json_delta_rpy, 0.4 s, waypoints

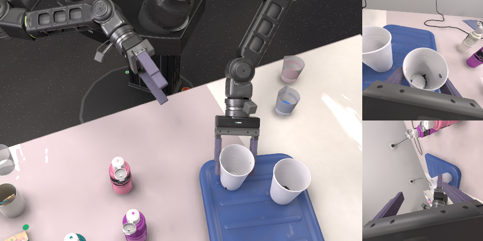R 440 291 998, 51 81 -28, -33 -12 -94, 110. L 496 522 840, 72 26 -65, 34 -94 0, 77. Camera 1019 535 1753, -55 -18 -81, -36 93 4

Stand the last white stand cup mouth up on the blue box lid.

{"right": {"position": {"x": 0.0, "y": -0.1, "z": 0.0}}, "left": {"position": {"x": -0.2, "y": -0.3, "z": -0.1}, "grip": 0.84}}
